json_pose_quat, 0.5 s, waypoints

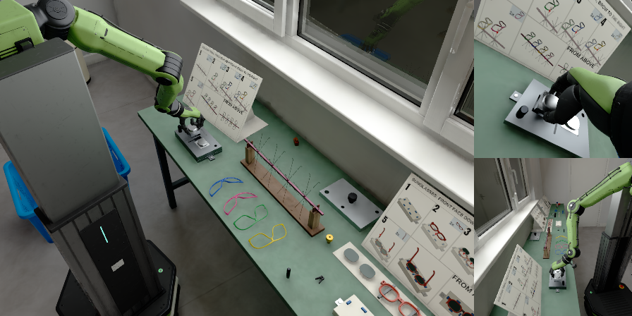R 66 -569 65, 1 -2 -100, -20 -98 2, 40, tips 15 19 124, 24 74 125, 6 74 125, -10 43 56. Base. Camera -1045 196 1151, 53 -49 -69, -70 -71 -3
{"arm": {"position": [0.066, -0.569, 0.065], "rotation": [0.010, 0.995, -0.102, 0.005], "gripper": 0.040, "thumb": [0.015, 0.019, 0.124], "index": [0.024, 0.074, 0.125], "middle": [0.006, 0.074, 0.125], "ring": [-0.010, 0.043, 0.056]}, "base": [0.000, 0.000, 0.000]}

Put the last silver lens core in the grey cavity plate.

{"arm": {"position": [0.066, -0.570, 0.063], "rotation": [0.003, 0.997, -0.076, -0.001], "gripper": 0.026, "thumb": [0.017, 0.045, 0.118], "index": [0.022, 0.060, 0.122], "middle": [0.006, 0.062, 0.121], "ring": [-0.010, 0.042, 0.056]}}
